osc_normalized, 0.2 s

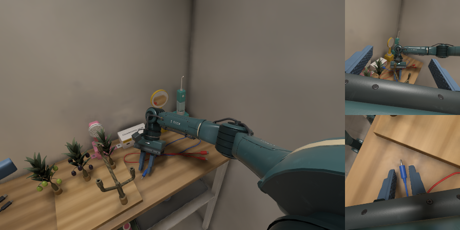R 496 -171 28, -34 45 -83, 81 59 -1, 25. L 396 98 392, 43 -90 -7, -90 -43 -4, 110. Base. Head -32 37. Camera 103 -47 585, 68 -43 -60, -53 -85 0

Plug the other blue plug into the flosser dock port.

[0.000, -0.004, -0.030, -0.001, 0.001, -0.008, 0.54, 0.000, 0.000, 0.000, 0.000, 0.000, 0.000, -1.00, 0.000, 0.000, 0.000, 0.000, 0.000]
